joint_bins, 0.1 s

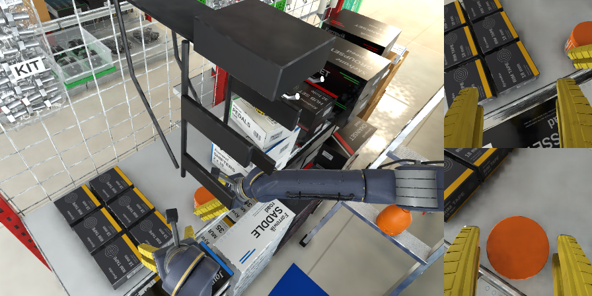R joints 36 9 -65 61 36 -38 -154, 671 50 44, 53 42 -74, 62 -78 0, 95. L joints 11 30 -35 104 28 -72 -125, 571 228 119, 63 -7 -77, -14 -99 -2, 96. Camera 280 334 836, 51 -42 -75, -55 -83 9

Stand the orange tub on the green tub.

131 127 123 123 128 131 131 193 128 128 128 128 128 128 128 220
